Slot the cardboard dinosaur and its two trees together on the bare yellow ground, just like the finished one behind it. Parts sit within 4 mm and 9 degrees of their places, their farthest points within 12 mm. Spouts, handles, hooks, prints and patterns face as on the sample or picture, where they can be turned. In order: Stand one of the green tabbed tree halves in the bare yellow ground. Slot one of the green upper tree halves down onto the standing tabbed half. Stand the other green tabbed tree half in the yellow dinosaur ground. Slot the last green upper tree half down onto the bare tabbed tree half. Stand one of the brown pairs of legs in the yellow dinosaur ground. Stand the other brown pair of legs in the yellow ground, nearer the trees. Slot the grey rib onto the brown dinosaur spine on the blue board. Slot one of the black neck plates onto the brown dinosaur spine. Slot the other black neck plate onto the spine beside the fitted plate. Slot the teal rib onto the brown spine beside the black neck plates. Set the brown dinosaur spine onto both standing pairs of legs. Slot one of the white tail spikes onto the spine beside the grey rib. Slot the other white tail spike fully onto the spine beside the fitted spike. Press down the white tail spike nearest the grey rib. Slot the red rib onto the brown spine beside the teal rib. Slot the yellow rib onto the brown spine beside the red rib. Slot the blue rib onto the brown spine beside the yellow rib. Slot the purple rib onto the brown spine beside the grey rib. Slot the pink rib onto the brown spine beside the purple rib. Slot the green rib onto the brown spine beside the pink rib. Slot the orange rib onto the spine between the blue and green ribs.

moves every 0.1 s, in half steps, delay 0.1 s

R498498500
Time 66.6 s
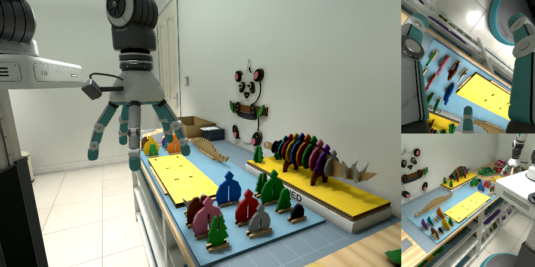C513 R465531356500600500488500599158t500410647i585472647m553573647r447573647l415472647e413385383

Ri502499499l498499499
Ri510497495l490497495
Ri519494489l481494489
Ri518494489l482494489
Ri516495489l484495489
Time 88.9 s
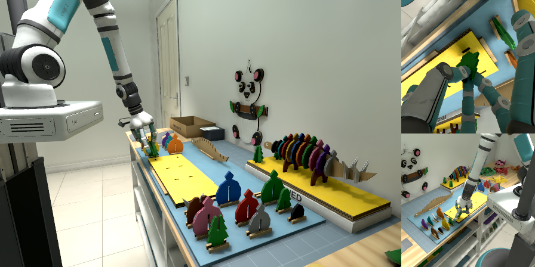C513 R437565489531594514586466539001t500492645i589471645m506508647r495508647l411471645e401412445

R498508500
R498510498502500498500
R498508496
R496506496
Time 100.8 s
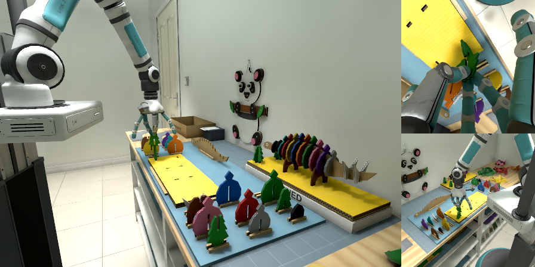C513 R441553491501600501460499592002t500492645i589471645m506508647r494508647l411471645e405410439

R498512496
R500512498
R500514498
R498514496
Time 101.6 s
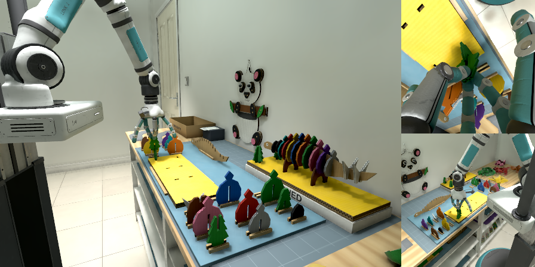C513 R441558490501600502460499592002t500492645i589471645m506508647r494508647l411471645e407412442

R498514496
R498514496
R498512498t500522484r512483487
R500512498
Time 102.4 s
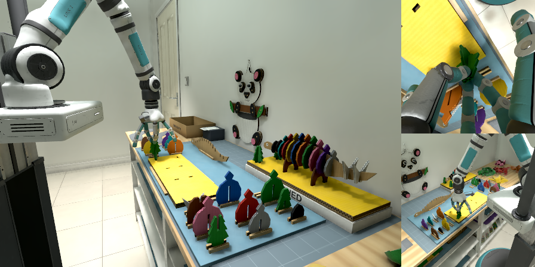C513 R442563491501600501460499592002t500492645i589471645m506508647r494508647l411471645e409414445

hold
hold
R498504498t500517488m490487490r510487490
R498506498t500506496m496495497r503496497
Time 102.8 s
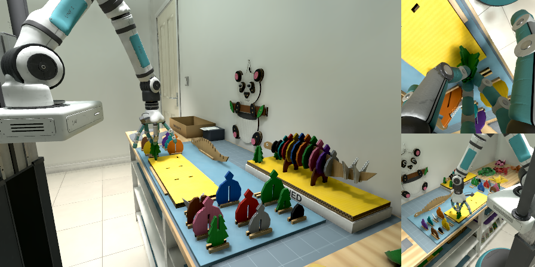C513 R442564491501600501460500592002t500492645i589471645m506508647r494508647l411471645e410415446

Rt500499500m500501500r500501500
hold
R500492496m500500499r500500499
R500482496t500499499m500500499r500500499
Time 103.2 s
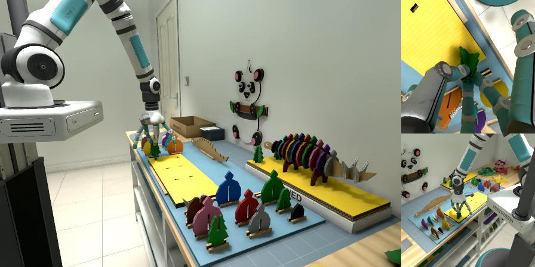C513 R442565491501600501460500592006t500490646i589471645m507510648r493510648l411471645e410415446

R498474498t500497499m501502499r499502499
R498474500t500497500m502502500r498502500
R496480506t500497500i503499499r498502500l497499499
R494490512t500499501i512496493m501501500l488496493
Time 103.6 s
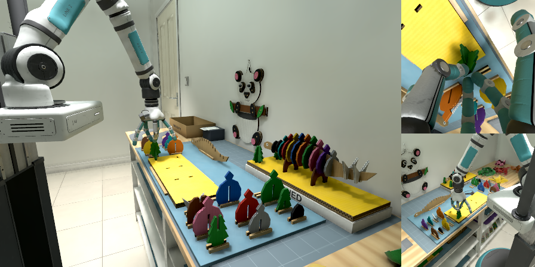C513 R442560491501600501460500592010t500488645i589471645m508511647r492511647l411471645e408413443

R492496514t500499501i516495491l484495491
R494502512t500499501i517494488l483495488
R496508506i512496491l488496491
R498514498i505499496r500500499l495498496
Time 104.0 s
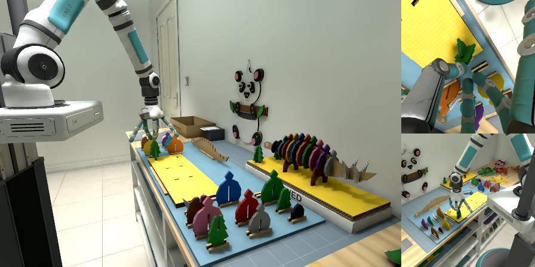C513 R440560494501600500460500592013t500486646i605466636m509512647r491512647l395466636e407413444

R498514496i504499497l496499497
R498514496t500498501i504499497l496499497
R500514498t500497502i504499496l497499497
R500516498i503499497
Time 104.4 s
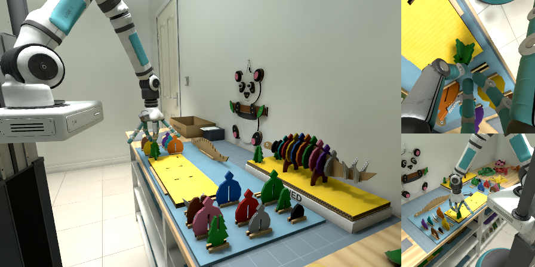C513 R440562494501600500460500592012t500487645i609465632m509512647r491512646l390464632e409415446

R498516498t500496502
R498514496
Rt500496502
R500504496
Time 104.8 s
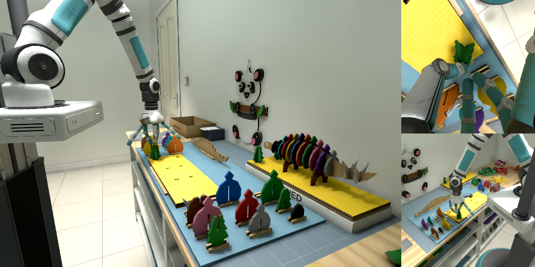C513 R440565494501600500460500592013t500486646i612464630m509512647r491512646l388464630e410416448

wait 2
Rt500495503
R498508498
R498512498t500494503
R500498498
Rt500493503
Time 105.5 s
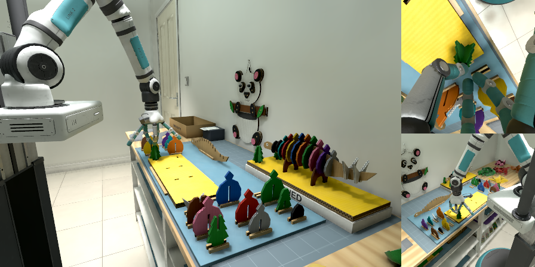C513 R440565494501600500460500592013t500487646i612464630m509512647r491512646l388464630e410416448

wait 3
Rt500497501
Rt500498501
R498492496
R500482494
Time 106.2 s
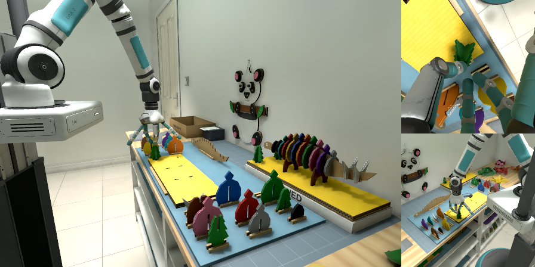C513 R440565494501600500460500592015t500484647i612464630m509512647r491512646l388464630e410416448

R507472482t500501500
R515468464t500503499
R526476437
R537490413t500502499l499500499
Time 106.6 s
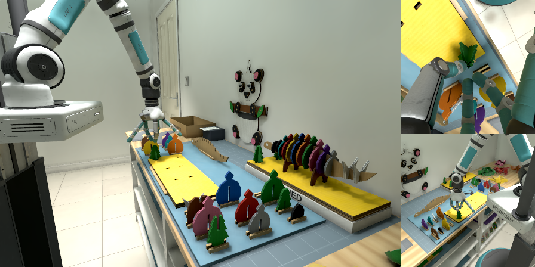C513 R442560490501600501460500592015t500483648i612464630m509512647r491512646l388464630e408413443

R547496394
R552498384
R552498380
R552498380
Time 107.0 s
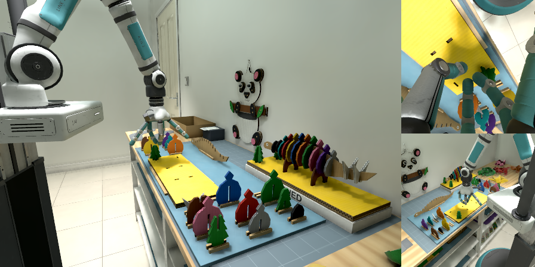C513 R452558469500600501460499592014t500485647i612464630m509512647r491512646l387463629e411409432

R554498378
R554498378498500500500
R552498378
R554498378
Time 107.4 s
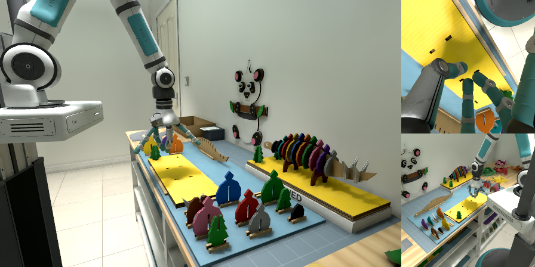C513 R464558443500600501460499592014t500485647i612464630m509512647r491512646l387463629e416408420

R554498378
R554498378
R554500376
R554500376
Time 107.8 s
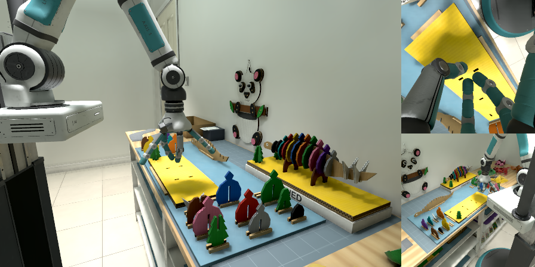C513 R476558416500600501460499592014t500485647i612464630m509512647r491512646l387463629e422409409

R556498378
R554498378498498500500
R554498378
R556498378
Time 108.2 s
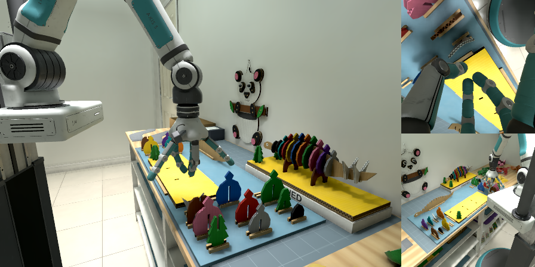C513 R488558390499600501459499591014t500485647i612464630m509512647r491512646l387463629e428413398

R552500384
R549502392
R539510411
R528522433
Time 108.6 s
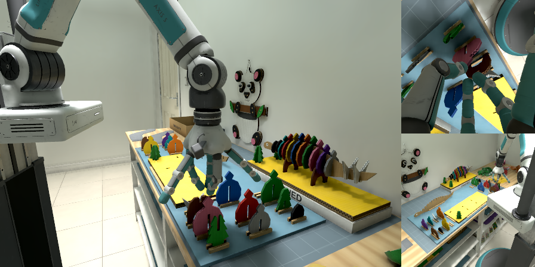C513 R499558364499600501459499591014t500485647i612464630m509512647r491512646l387463629e435420386

R517526463
R506524488
R500514498
hold
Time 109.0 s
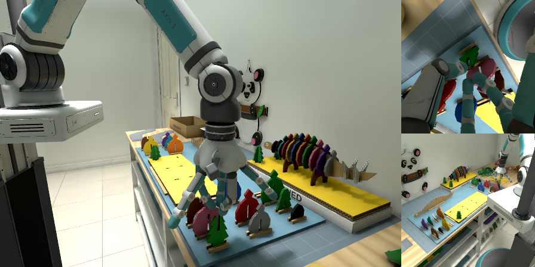C513 R504564355499600501459499591014t500485647i612464630m509512647r491512646l387463629e440426381

hold
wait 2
R498498502
R498498504
hold
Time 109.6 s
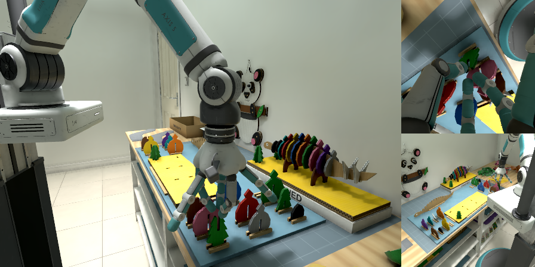C513 R504564355500600501459499591014t500485647i612464630m509512647r491512646l387463629e440427381

hold
hold
R496504500
R494512500498502500500
R494518500
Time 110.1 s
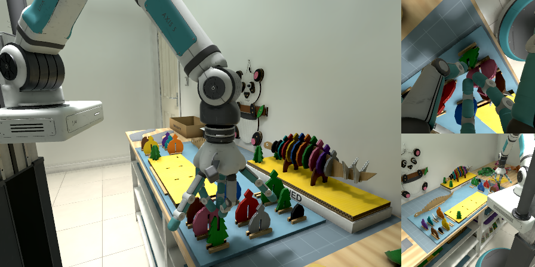C513 R504565355500600501459499591014t500485647i612464630m509512647r491512646l387463629e440427381

R496522500
R498522500
R498518500t500502500m499498500r501499501
R498512500t500505500m497496500r503497501
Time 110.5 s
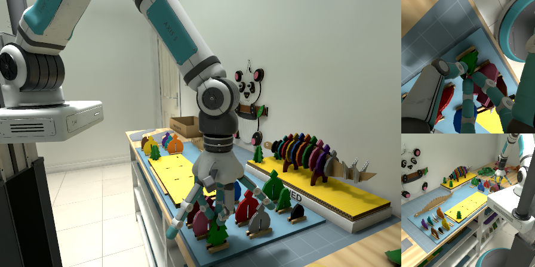C513 R503570355499600500460500592014t500485647i612464630m509512647r491512646l387463629e442429380

R498506500t500505500m497496500r503496500
R498502500t500505500m496495500r504495500
Rt500505499m496495500r504495499
Rt500502499m498498499r502498499
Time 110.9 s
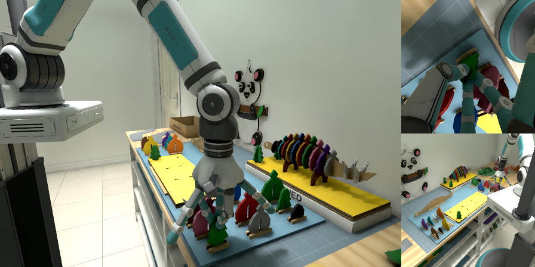C513 R503572355499600500460500592006t500490647i612464630m507509648r493510648l387463629e443430380

Rt500510493i498501502m494492493r506492493l503501503
Rt500518487i494502505m489486487r511486488l506502505
Rt500523483m486482484r514483485l506502505
R498496500t500522485i494502505m487483485r513484486l506502505
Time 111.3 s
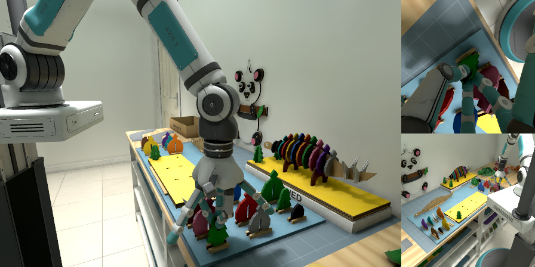C513 R503572355499600500460500592003t500491646i610464631m506508647r494508647l389464631e443430380

R498488500t500521485i494502505l506502505
R498476500i494502505l506502505
R500456500i494502504l506502504
R500434500i494502504l506502504
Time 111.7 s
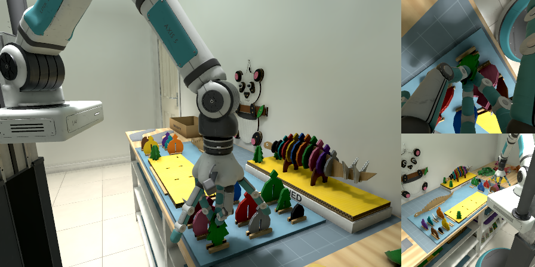C513 R503570355499600500460500592002t500492646i603467637m506507647r494507646l397467637e442429380

R498412504i494502504l507502504
R494398512i494502504l507502504
R487404534502506500500l507502504
R482418559504512502500i498500501l506502503
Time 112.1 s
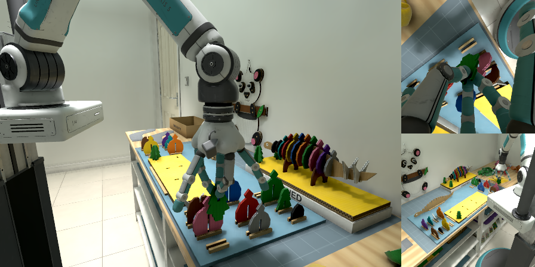C513 R503552356500600499460500592002t500492646i596469642m506507647r494507646l404469642e433420384

R475440585504520502500
R469462605506526502500
R466486613508530502500
R466502615508534502500i499501500m487482485l501500501
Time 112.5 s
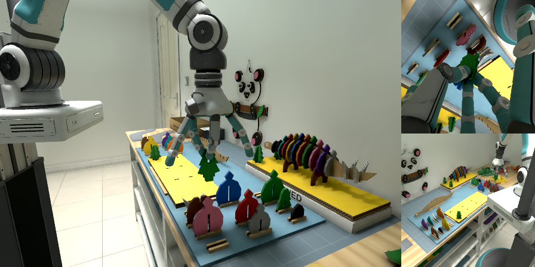C513 R498538374499600502474498596002t500492646i594469643m506507647r494507646l410471645e422411393

R464512617508538502500
R464520615510540502500
R464524613512542500500i497501501
R464524613512544500500
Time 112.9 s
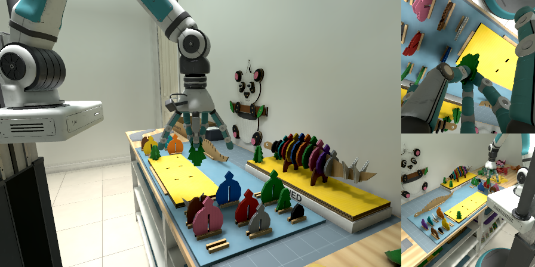C513 R491540400500600508501492600002t500492646i593470644m506507647r494507646l410471645e417407402

R464524613512544500500
R466526611512544498500
R466526611510544496500
R464526611510546496500
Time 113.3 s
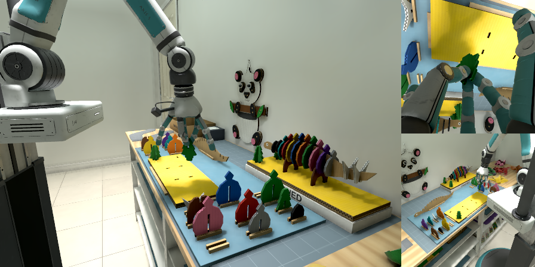C513 R483546425505599515534484593002t500492646i590471644m506507647r494507646l411471646e415406409

R464526613510544494500
R466524611510542494500
R469522599510538494500
R473520587508532496500
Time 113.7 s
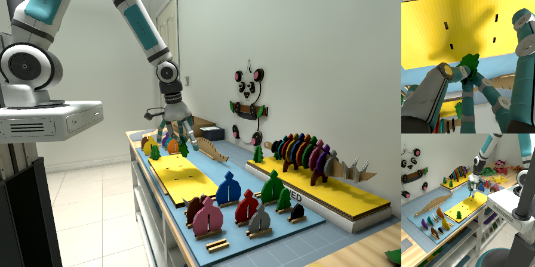C513 R476552450514597517561478576002t500492646i590471644m506507647r494507646l411471646e413407418

R476516577506526496500
R480512565506520496500
R482510553504516498500
R485508546504516498500
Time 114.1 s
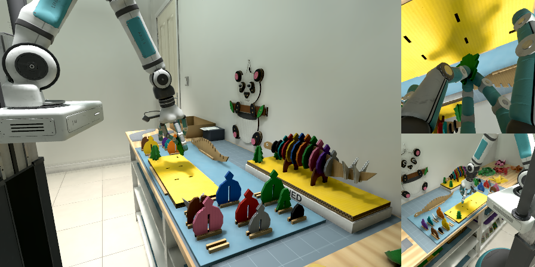C513 R471556467521596518575473561002t500492646i590471644m506507647r494507646l411471646e414409427

R485508546504516496500
R483510547502514498500
R484510549502514498500
R484510551504514498500
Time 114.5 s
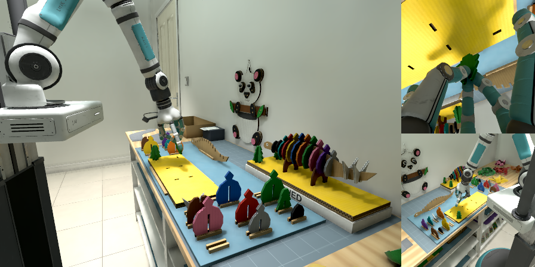C513 R468558478525595516580470552002t500492646i590471644m506507647r494507646l411471646e413411433

R482510551504512498500
R482512551502512498500
R480516555502514498500
R482518551502512498500t500520486i499500501m487482484r512485487l500500499
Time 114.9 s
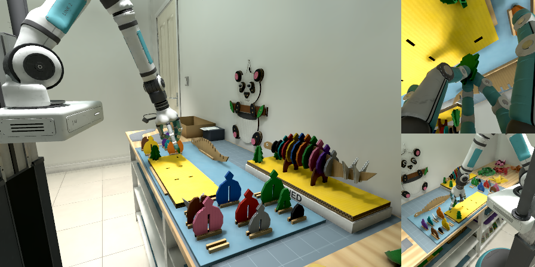C513 R465561490528595515584468543002t500492646i590471644m506507647r494507646l411471646e413414441

R489516532
R494512512502504498500
R498506502
R498500498500500500500
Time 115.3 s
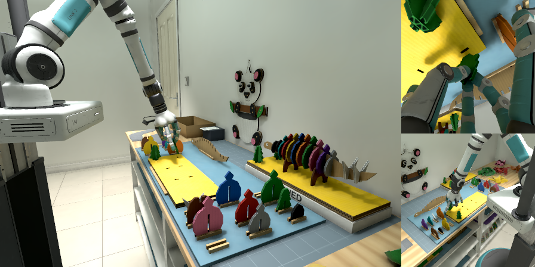C513 R462565498530594514586467538002t500492646i590471645m506507646r494507646l411471645e413417448

hold
hold
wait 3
R500498496
hold
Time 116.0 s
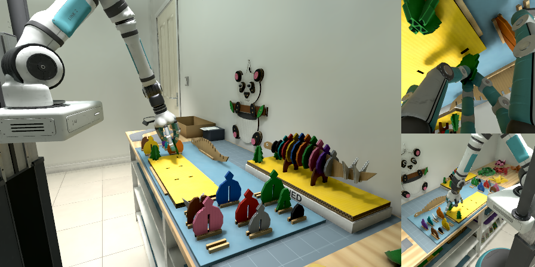C513 R462565498530594514586467538002t500492646i589471645m506507646r494507646l411471645e413418448

hold
hold
R498502498502498498500
R496506498504494496500
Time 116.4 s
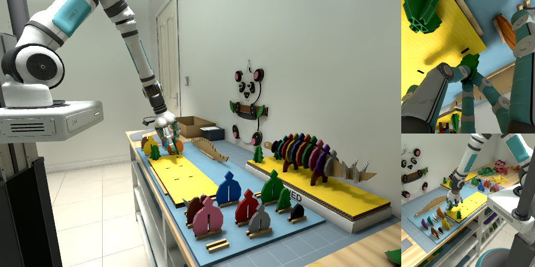C513 R462565498530594514586467538002t500492646i589471645m506507646r494507646l411471645e413418448

R494508496
R496508496
R496508496
R496508498
